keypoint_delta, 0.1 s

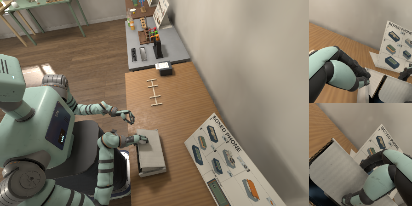R -145 787 321, 36 93 7, 91 -36 18, 52, tips 13 4 105, 18 68 105, 3 69 105. L -209 762 438, 54 38 -75, -81 0 -58, 0, tips 11 -34 104, 18 -40 105, 4 -43 105. Base. Camera 1692, -7 79 60, 100 9 0

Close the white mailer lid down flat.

R491515498529492506500496500t500506500i500497500m500498500 L501501500499499501499499501t501497498i500498499m500500499 B500500500
